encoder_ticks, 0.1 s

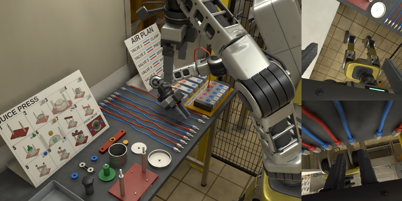R joints 74 27 -100 45 -60 112 -148, 413 -236 56, -76 20 -61, -25 -97 0, 22. L joints 162 23 -127 68 149 -115 36, 361 182 563, 0 0 -100, 0 -100 0, 110. Torso joints 468. Base. Camera 183 828 952, 28 -75 -60, -93 -36 0
2890,2359,906,2555,1365,3325,368,22,3888,2306,599,2820,3739,739,2459,110,468,0,0,2048

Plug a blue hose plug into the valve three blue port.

2869,2391,907,2628,1363,3283,396,22,3888,2307,599,2820,3739,739,2459,110,468,0,0,2048
